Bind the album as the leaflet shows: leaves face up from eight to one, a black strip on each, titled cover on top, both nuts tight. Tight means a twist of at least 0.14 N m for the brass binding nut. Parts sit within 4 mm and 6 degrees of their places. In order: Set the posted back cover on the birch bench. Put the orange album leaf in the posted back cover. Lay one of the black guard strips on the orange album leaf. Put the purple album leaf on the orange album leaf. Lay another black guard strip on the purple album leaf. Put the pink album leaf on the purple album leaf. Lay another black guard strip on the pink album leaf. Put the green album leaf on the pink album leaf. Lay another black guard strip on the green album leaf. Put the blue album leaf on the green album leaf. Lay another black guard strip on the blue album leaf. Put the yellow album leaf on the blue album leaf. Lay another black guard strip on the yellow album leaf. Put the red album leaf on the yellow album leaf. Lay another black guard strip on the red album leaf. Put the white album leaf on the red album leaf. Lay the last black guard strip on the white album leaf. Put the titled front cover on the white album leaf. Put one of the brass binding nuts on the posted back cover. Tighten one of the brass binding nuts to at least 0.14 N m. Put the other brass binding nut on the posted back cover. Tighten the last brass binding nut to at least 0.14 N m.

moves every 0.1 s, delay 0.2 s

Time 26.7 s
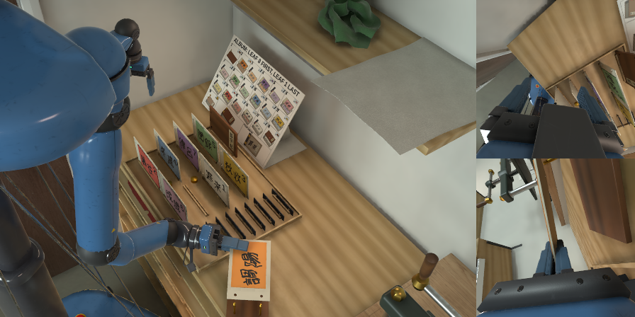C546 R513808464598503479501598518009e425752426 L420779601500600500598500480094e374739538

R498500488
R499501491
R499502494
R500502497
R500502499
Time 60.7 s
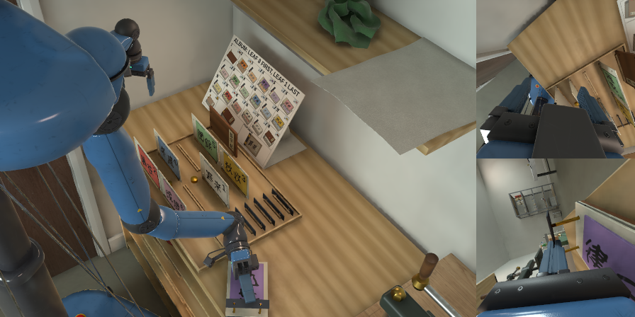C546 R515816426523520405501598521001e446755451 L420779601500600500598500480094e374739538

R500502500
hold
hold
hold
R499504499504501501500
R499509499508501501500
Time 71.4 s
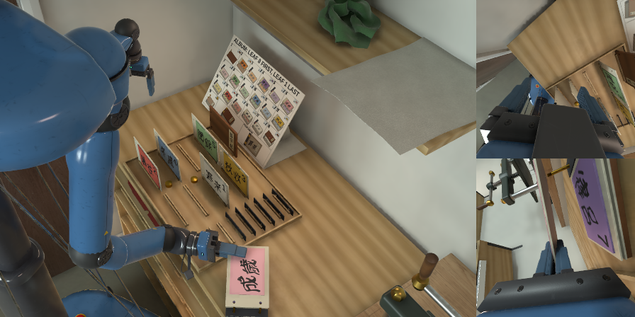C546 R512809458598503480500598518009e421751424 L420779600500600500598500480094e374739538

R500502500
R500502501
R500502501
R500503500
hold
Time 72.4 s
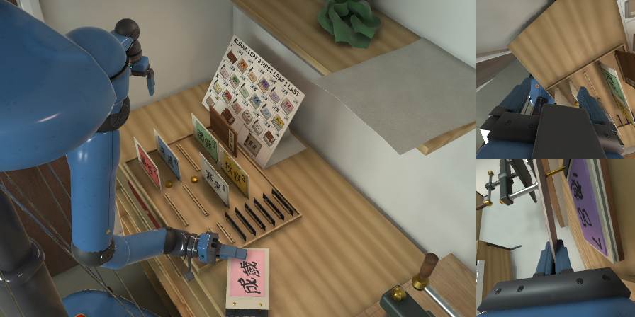C546 R512811458598503480500598518009e423752425 L420779601500600500598500480094e374739538

hold
hold
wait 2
R500499500500500499510
R500500500500501499505
R500500500
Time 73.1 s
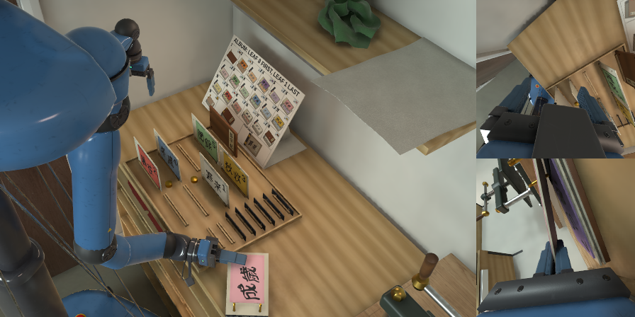C546 R512816458598505480500596528009e423752427 L420779601500600500598500480094e374739538

hold
R498499500
R490499503
R480498505
R473498506500499501500
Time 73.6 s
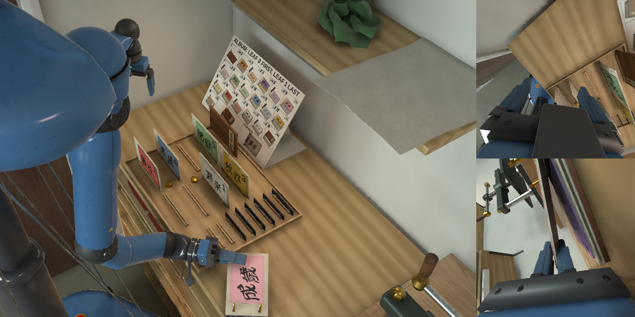C546 R512816458598504479501596528014e424752427 L420779601500600500598500480094e374739538

R471499506499499502500
R470499506
R469499508497500504500
R467500513493500510500
R465502516490499514500
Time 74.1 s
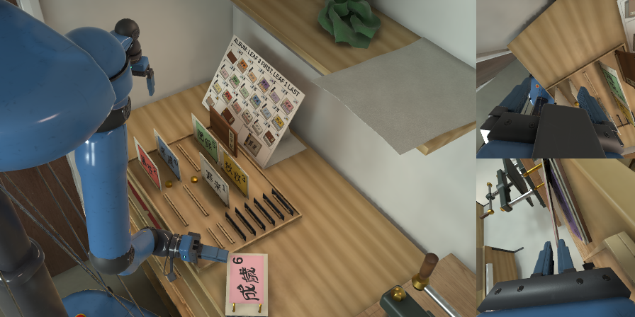C546 R497815461598506481499596527014e436751420 L420779600500600500598500480094e374739538

R467502520488497518500
R471500525487497522500
R478498528486496524500
R487496530487495525500
R495495530488495526500
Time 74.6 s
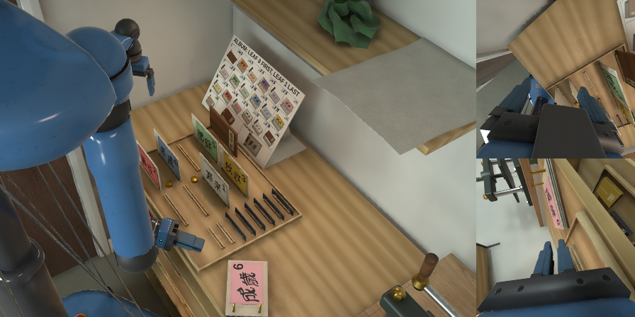C546 R480816471593531481470595508014e448751421 L420779601500600500598500480094e374739538

R503493530488494525500
R511492530489492525500
R518493528490491525500
R525494524490490525500
R531494520491489525500
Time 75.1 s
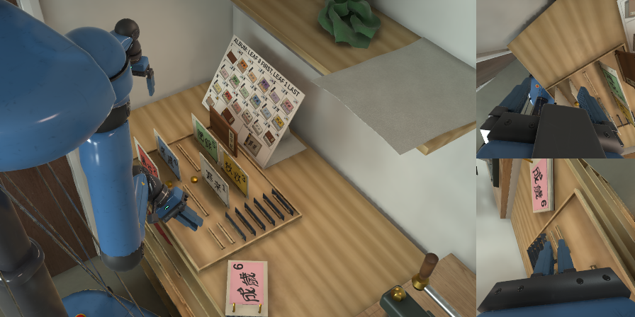C546 R479812488570568479429568482014e438752423 L420779601500600500598500480094e374739538

R533497515493489524500
R534501510494488524500
R532507505495487524500
R527514501497487523500
R519519497498490517500
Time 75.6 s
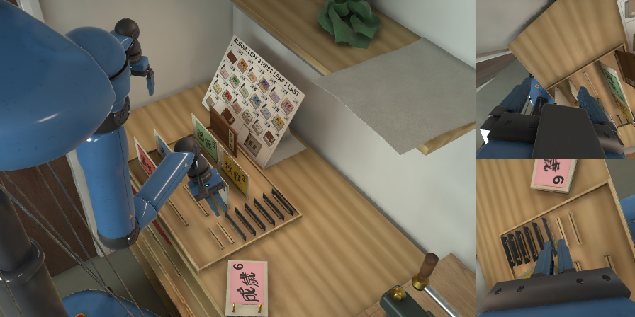C546 R496811498536591478412524458014e435755442 L420779601500600500598500480094e374739538

R510521495499494508500
R503516496500498502500
hold
R499500500500500500500
R500500500
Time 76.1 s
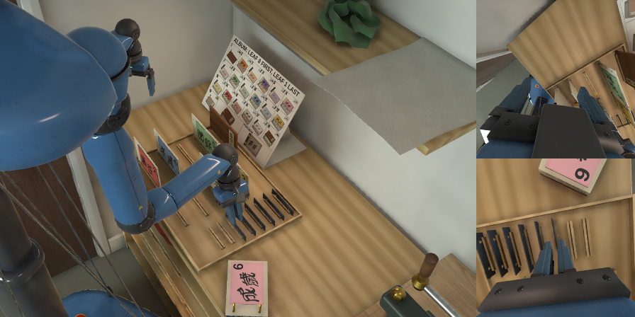C546 R505820497514597479416500445014e442755451 L421779601500600500598500480094e374739538

hold
hold
hold
hold
hold
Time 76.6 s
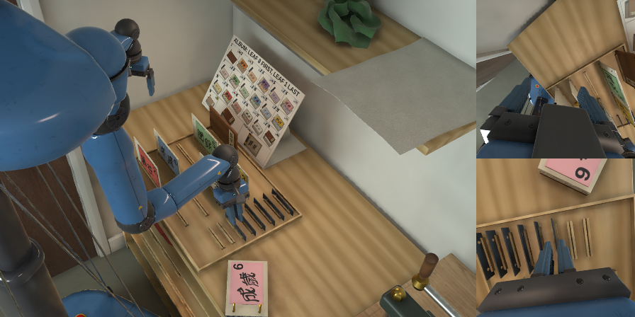C546 R505821497514597479416500445014e442755451 L420779601500600500598500480094e374739538

hold
R500506499
R501512497
R502513496
R502512497
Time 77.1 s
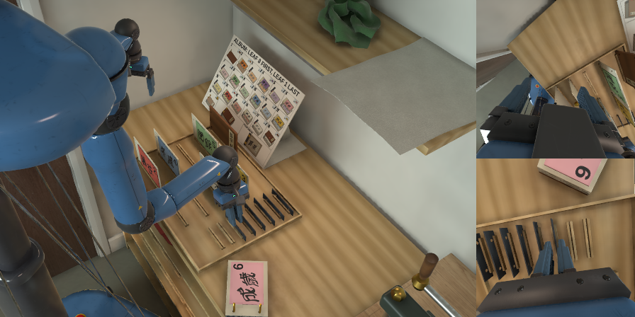C546 R505823496514597479416500445014e442755451 L420779601500600500598500480094e374739538

R501508498
hold
hold
hold
hold
R500499500500500500486
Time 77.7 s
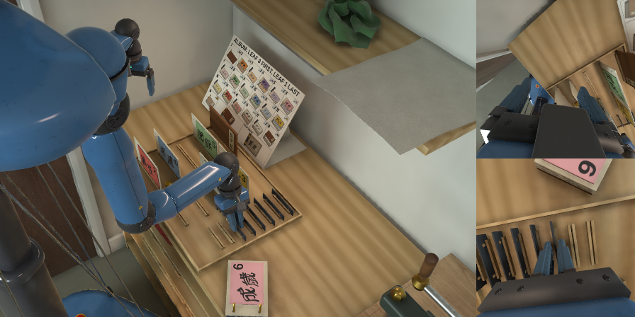C546 R506827495514597479416500445014e442755452 L420779601500600500598500480094e374739538

hold
R500500500
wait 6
R499501500
hold
hold
R500494499
R499486497499499500500
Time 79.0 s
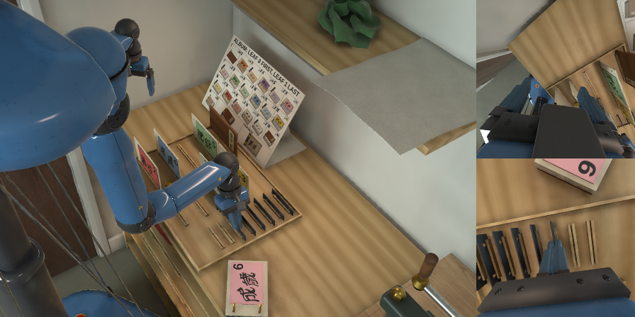C546 R506827495514597479416500445001e442755452 L420779601500600500598500480094e374739538

R498480489494495502500
R498479478488491504500
R500483466483489507500
R502489457479487509500
R505491454478485510500
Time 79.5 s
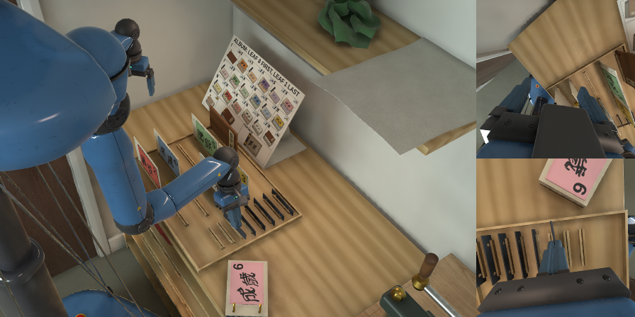C546 R505819490513595471421492439001e441755451 L420779601500600500598500480094e374739538

R507492452478485510500
R508492452478486511500
R509491453477486511500
R509490455477486511500
R509489457478487511500
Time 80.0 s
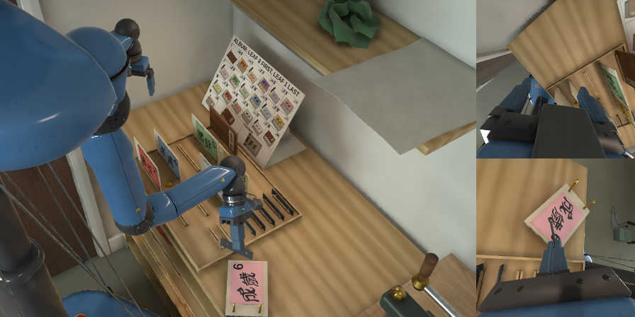C546 R507814465508578438444452432001e442755450 L421779601500600500598500480094e374739538

R510490460478487512500
R510491463477487512500
R509494468477487512500
R508498472477487511500
R506504478479489510500
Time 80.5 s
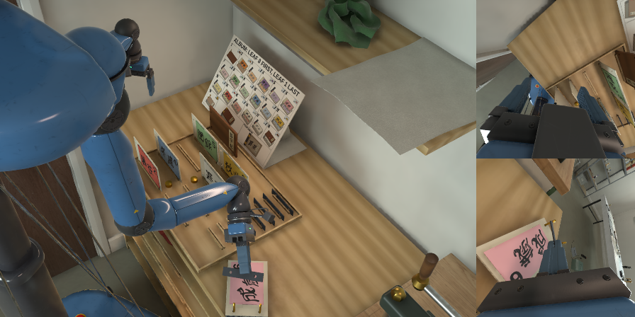C546 R512809441512549413475417450001e442755450 L420779601500600500598500480094e374739538

R503510484483490509500
R502514492490493506500
R501514497
R500508500
R499503500500500500500
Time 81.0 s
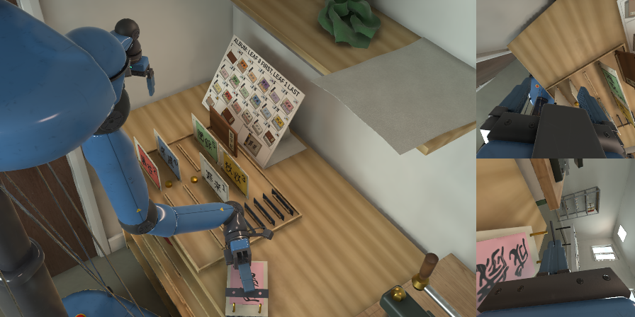C546 R515812431523521405499402478001e445755451 L420779601500600500598500480094e374739538

hold
hold
hold
R501499495
R501499490
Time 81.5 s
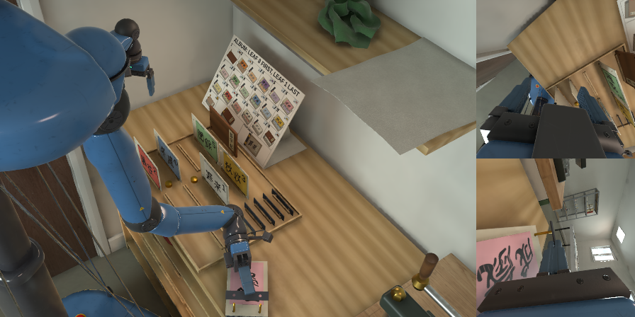C546 R515814431523520405499402479001e446755452 L420779601500600500598500480094e374739538

R500500488500500501500
R500502490
R500502494
R500502497
R500503499
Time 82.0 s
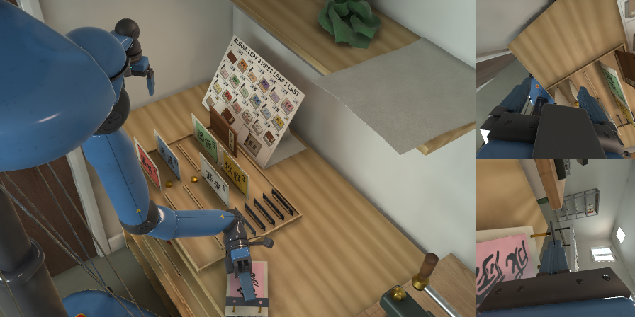C546 R515815426523521405500402479001e445755451 L420779601500600500598500480094e374739538

R500503500
R500502501
R500501501
R500502501
R499503500
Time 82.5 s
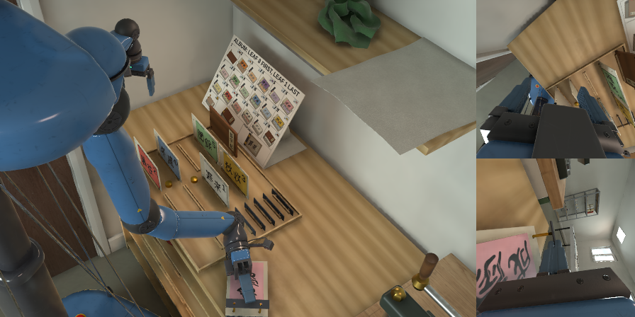C546 R515816426523520405500402479001e446755451 L420779601500600500598500480094e374739538

hold
hold
hold
R500503499504501499500
R500507499508501499500
R500508500509500500500
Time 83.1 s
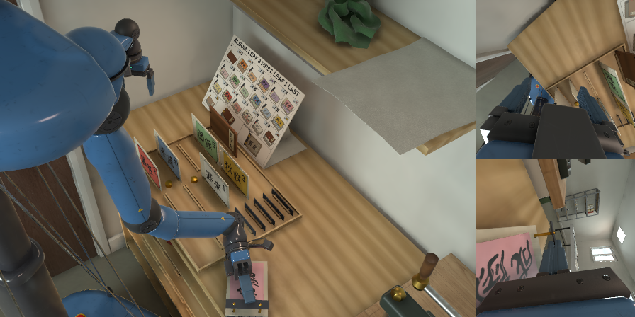C546 R515817426523521405500402479001e446755452 L420779601500600500598500480094e374739538

R500507500508500500500
R500505500505500499500
hold
hold
hold
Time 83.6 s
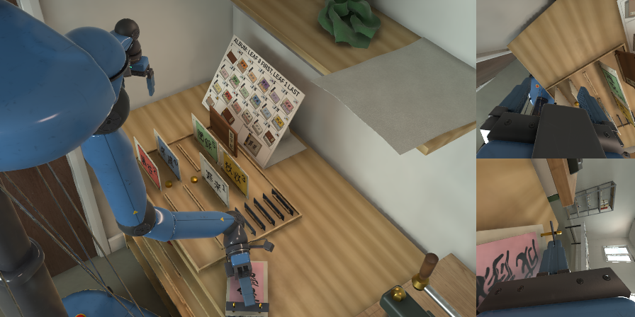C546 R515820426523533408498406466001e443755450 L420779601500600500598500480094e374739538

hold
hold
R500499500
R501498500
hold
hold
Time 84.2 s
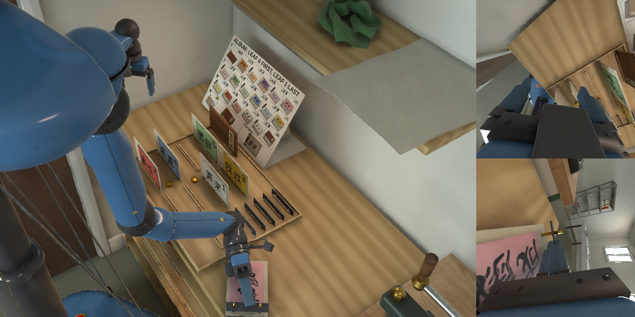C546 R515821426523533408498406466001e443755450 L420779601500600500598500480094e374739538

hold
R500500500500500500519
hold
hold
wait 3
R498498505
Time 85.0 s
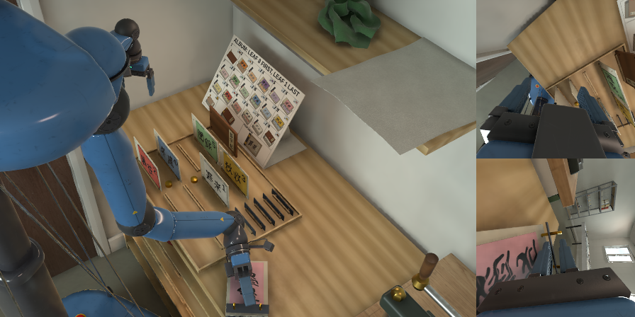C546 R515821426523533408498406466020e443755450 L420779601500600500598500480094e374739538

R496494515501501500500
R496493526506504498500
R500493538514508495500
R502494547521512493500
R502495551524513493500
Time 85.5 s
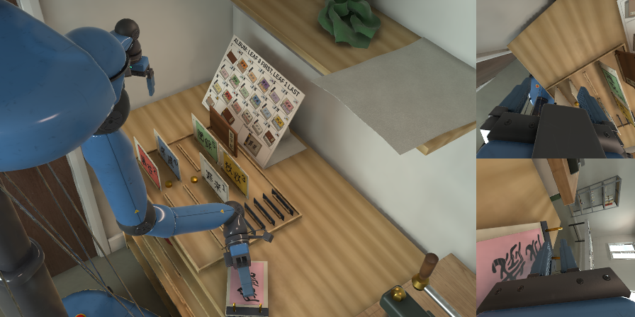C546 R514818434520539410495409459020e443755450 L420779600500600500598500480094e374739538

R502494554525513494500
R500493556526513494500
R499490558527513494500
R498488560527513495500
R498485563526514495500
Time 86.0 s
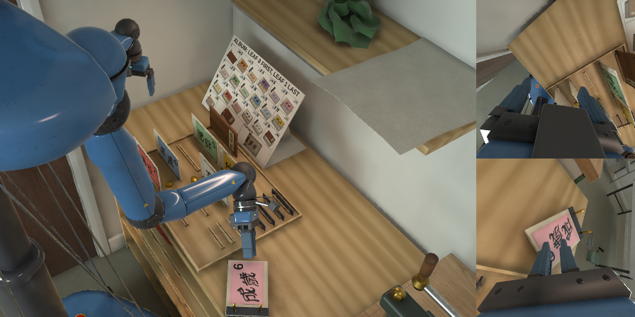C546 R515815464509574433470438427020e448755455 L421779601500600500598500480094e374739538

R497482565526514496500
R494480565525513497500
R492477565523513498500
R488476564521514500500
R484477564520513502500
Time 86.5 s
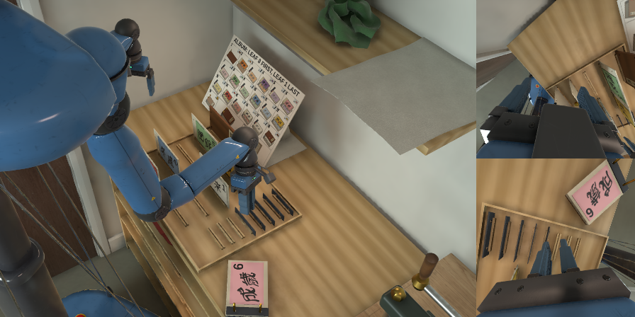C546 R513805499504596473447480418020e452754459 L420779601500600500598500480094e374739538

R480480563518512504500
R476483563516511506500
R473487563514511508500
R472490562514511509500
R472494561514511510500
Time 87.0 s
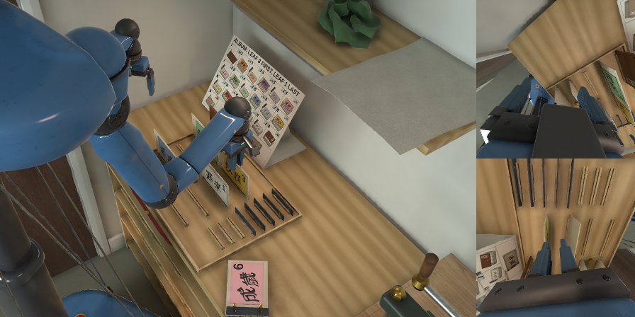C546 R502795534496600506429501429020e455751468 L420779601500600500598500480094e374739538

R473499558513511510500
R478506546510509508500
R486513528506506504500
R494513513503503502500
R498506504
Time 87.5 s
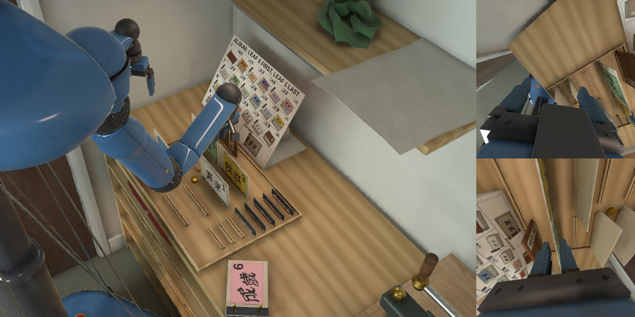C546 R489795563484595528417503444020e457748478 L420779601500600500598500480094e374739538

hold
R500500500
hold
hold
hold
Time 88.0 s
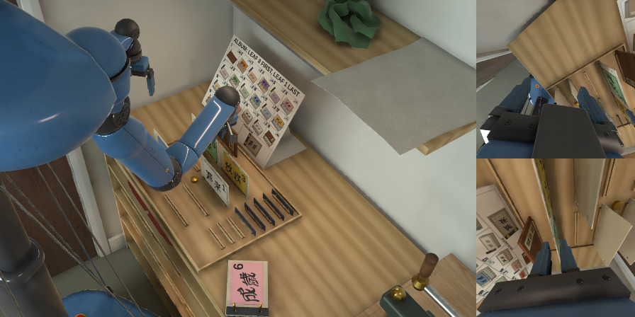C546 R488798566483594530416503445020e457748479 L420779601500600500598500480094e374739538

R499509503
R497519506
R496525508
R495528509
R495527508
R496522507
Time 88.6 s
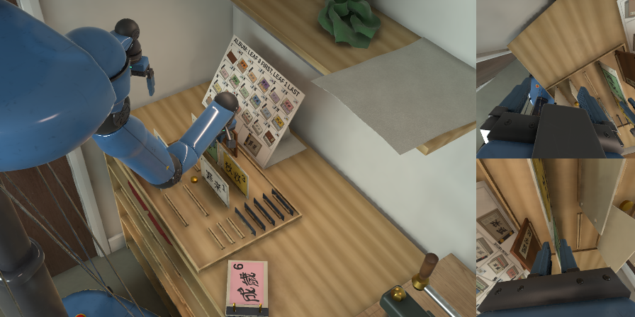C546 R486807569483594530417503445020e457747481 L420779601500600500598500480094e374739538

R498511504501500499500
hold
hold
hold
R500500500500500500480
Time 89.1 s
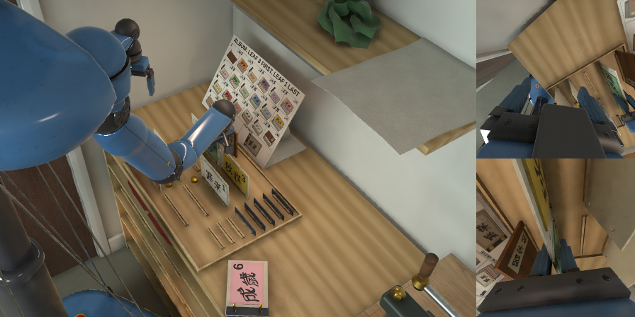C546 R485814571484594530417504445020e457746484 L420779601500600500598500480094e374739538

R500500500
hold
hold
hold
hold
hold
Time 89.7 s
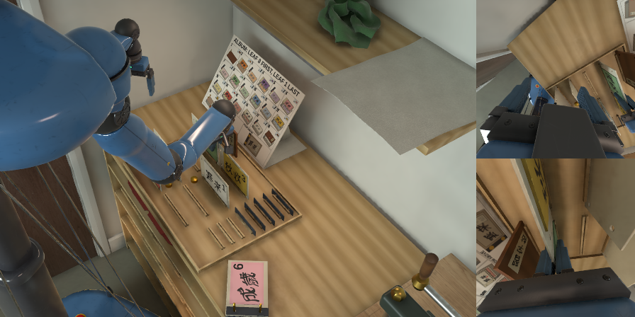C546 R485814571484594530417503445009e457746483 L420779601500600500598500480094e374739538

hold
R501493500
R501483500
R502468501501498498500
R504457499501495495500
R508450492499490489500
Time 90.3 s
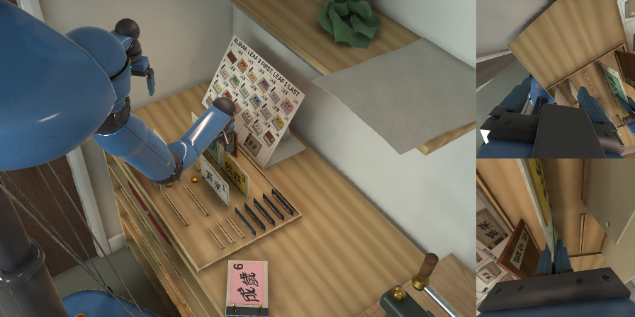C546 R485811571484594530417503445009e457746483 L420779601500600500598500480094e374739538

R512449484498484483500
R514454473496482480500
R515460462493482480500
R517466454491482480500
R521471450490483479500
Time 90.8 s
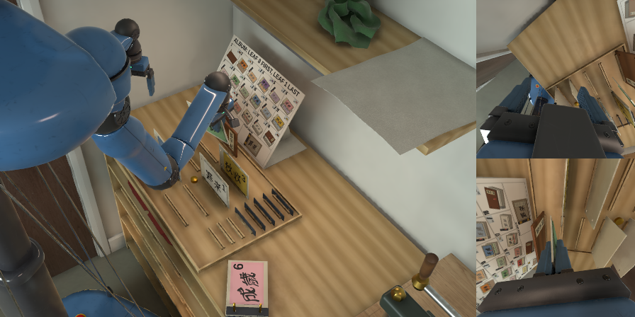C546 R491785564501596526434520428009e455748479 L420779601500600500598500480094e374739538

R526476449488485478500
R530480448486487478500
R533483448483489479500
R535486448481491480500
R532491450479493482500
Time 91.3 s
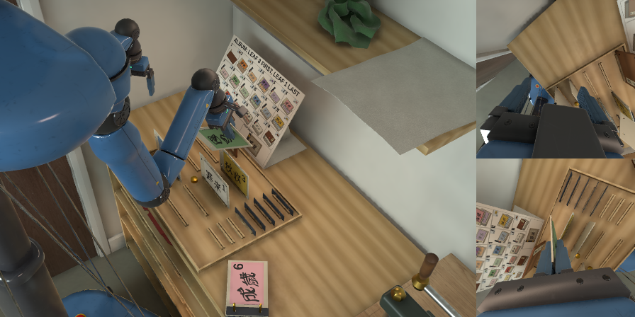C546 R503770537534593512469523408009e449752468 L420779601500600500598500480094e374739538

R527496451477493484500
R519503454475493487500
R513511457474493489500
R507518459473493490500
R503522460473492491500
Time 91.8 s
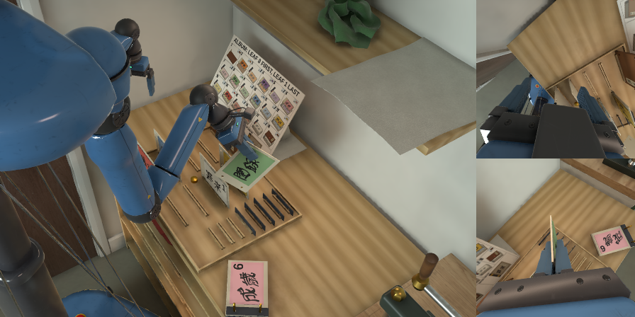C546 R518766510561578484486490401009e445755458 L420779601500600500598500480094e374739538

R500525462473492493500
R497526464473492493500
R496527465473492493500
R495528465473491494500
R493528467474491495500
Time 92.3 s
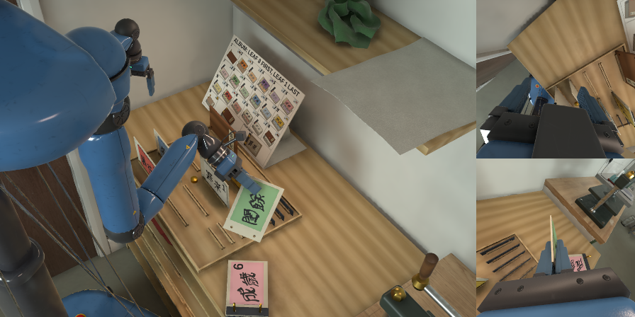C546 R520779488576551460495444418009e436755443 L420779601500600500598500480094e374739538

R491528468475490495500
R490528470475490495500
R490528472475490496500
R490528477477490497500
R491527482481491498500
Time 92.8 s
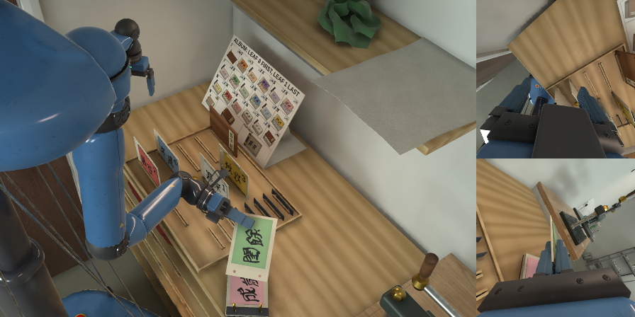C546 R516795470588521456499411455009e429754430 L420779601500600500598500480094e374739538

R494522490488495499500
R497515496
R499508499499500501500
hold
hold
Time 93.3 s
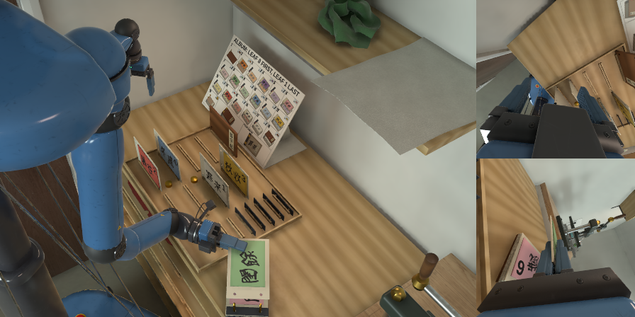C546 R512808462593506464499401483009e428753429 L420779600500600500598500480094e374739538

R500499500
hold
hold
R500500495500500499500
R500500490
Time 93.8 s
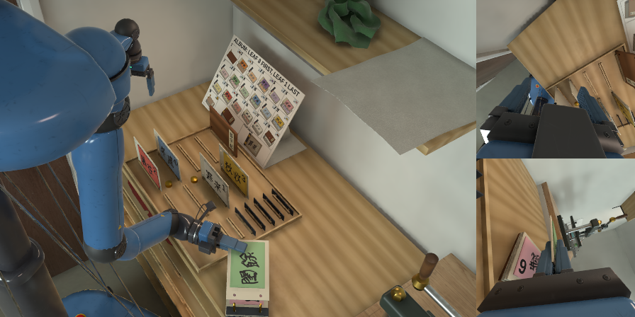C546 R512808462593506464500401483009e428753429 L420779601500600500598500480094e374739538

R500500489
R499501491
R499502494
R500502497
R501503499
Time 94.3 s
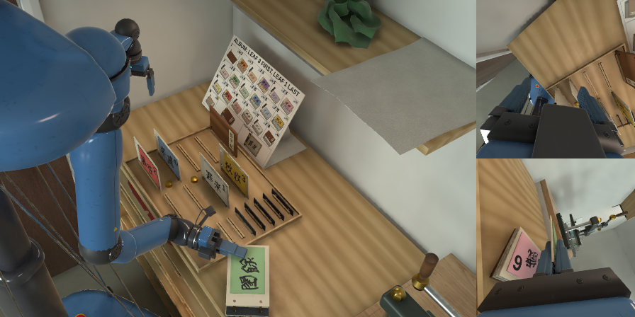C546 R512809457593506464500401483009e426753427 L420779601500600500598500480094e374739538

R500503500
R500502501
R500502501
R500503500
R500503500
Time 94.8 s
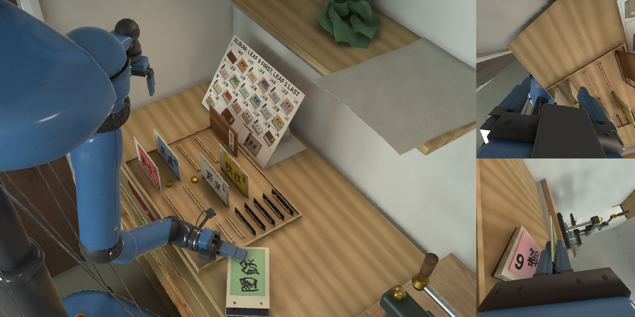C546 R512810457593505464499401483009e426753428 L420779601500600500598500480094e374739538

R500502500
hold
hold
hold
R499504499502500500500
R499509499504500500500
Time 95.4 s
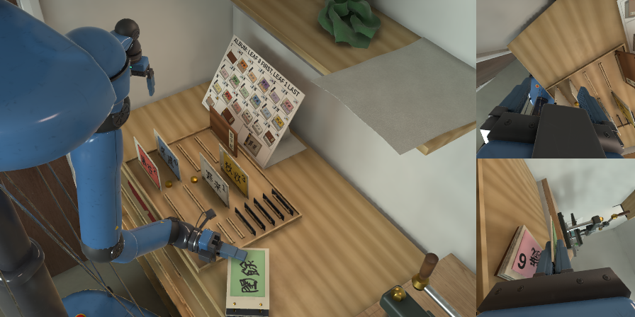C546 R512811457593506464500401483009e427753429 L420779601500600500598500480094e374739538

R500511499504500500500
R500510499503500500500
R500506499
hold
hold
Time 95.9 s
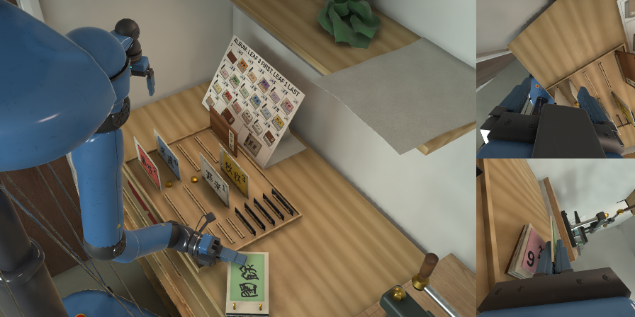C546 R512816457593507465499403478009e428754431 L420779601500600500598500480094e374739538

hold
R499500500500500500510
R499500500500500500505
hold
hold
hold
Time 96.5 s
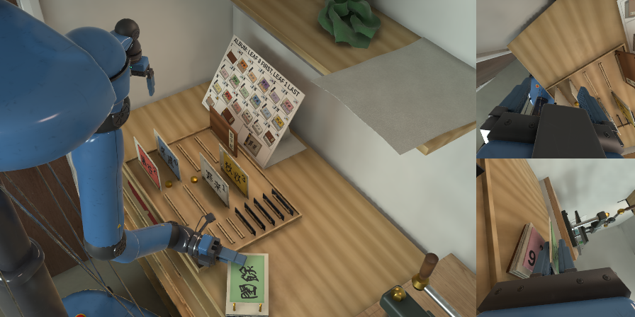C546 R512816457593508465499403477019e428754431 L420779601500600500598500480094e374739538

hold
R499499500
R491499503
R481498508
R471497512502501500500
R464496515
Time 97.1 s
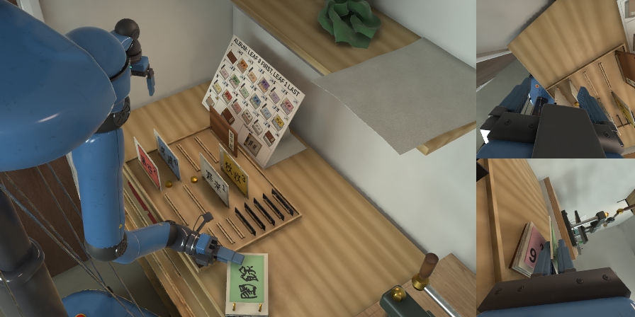C546 R509816458593508465499403478014e429754430 L420779601500600500598500480094e374739538

R462497518506504502500
R463498521515509504500
R470499523520513505500
R481500522522515506500
R491500520523516506500
